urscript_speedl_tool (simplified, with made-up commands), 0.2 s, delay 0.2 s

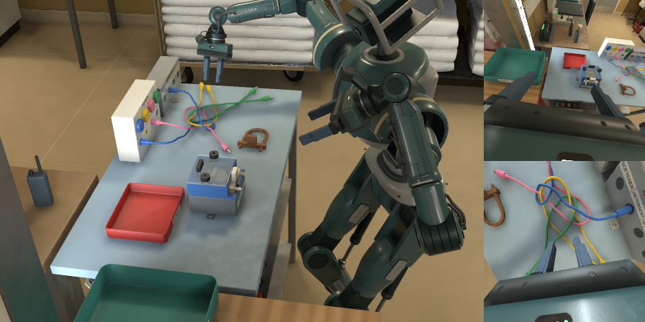R -145 1078 1931, -14 93 -34, -92 0 39, 34. L 117 787 1177, -85 51 15, 24 12 96, 110. Base. Camera 1189, -2 60 80, 100 4 0

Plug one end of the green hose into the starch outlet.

right: speedl(in_tool([-0.007, -0.105, 0.004, 0.57, -0.03, -1.38]), a=5)
right: rq_move(175)
left: speedl(in_tool([0.000, 0.000, 0.000, 0.00, 0.00, 0.00]), a=5)
left: rq_move(0)
set_base([0.000, 0.000, 0.00])
